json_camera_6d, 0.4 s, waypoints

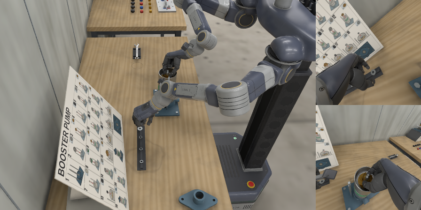R 48 -146 1249, -30 85 43, -74 -49 47, 8, tips 17 31 124, 15 64 125, 7 45 62, -10 43 56, -22 41 51. L -67 82 1207, -2 71 71, 100 -4 7, 21, tips 15 -22 125, 15 -72 126, 6 -43 74, -10 -40 66, -22 -39 60. Base. Camera 959, 2 -71 -70
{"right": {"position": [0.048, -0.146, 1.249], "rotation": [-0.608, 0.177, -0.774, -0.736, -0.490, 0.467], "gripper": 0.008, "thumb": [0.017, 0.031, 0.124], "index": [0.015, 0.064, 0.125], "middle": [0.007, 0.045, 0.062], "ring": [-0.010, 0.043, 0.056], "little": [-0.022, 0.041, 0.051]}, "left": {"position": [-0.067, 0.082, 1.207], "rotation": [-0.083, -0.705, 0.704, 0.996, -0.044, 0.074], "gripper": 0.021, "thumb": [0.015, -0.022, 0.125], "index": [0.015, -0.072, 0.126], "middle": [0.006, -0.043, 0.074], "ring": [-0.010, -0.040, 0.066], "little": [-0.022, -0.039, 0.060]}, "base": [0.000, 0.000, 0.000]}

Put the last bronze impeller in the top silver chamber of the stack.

{"right": {"position": [0.047, -0.145, 1.249], "rotation": [-0.613, 0.187, -0.767, -0.737, -0.485, 0.471], "gripper": 0.011, "thumb": [0.017, 0.029, 0.124], "index": [0.015, 0.067, 0.125], "middle": [0.007, 0.046, 0.062], "ring": [-0.011, 0.042, 0.056], "little": [-0.021, 0.041, 0.051]}, "left": {"position": [-0.069, 0.082, 1.207], "rotation": [-0.083, -0.705, 0.704, 0.996, -0.044, 0.073], "gripper": 0.021, "thumb": [0.015, -0.022, 0.125], "index": [0.015, -0.072, 0.125], "middle": [0.006, -0.043, 0.074], "ring": [-0.010, -0.040, 0.066], "little": [-0.022, -0.039, 0.060]}, "base": [0.000, 0.000, 0.000]}
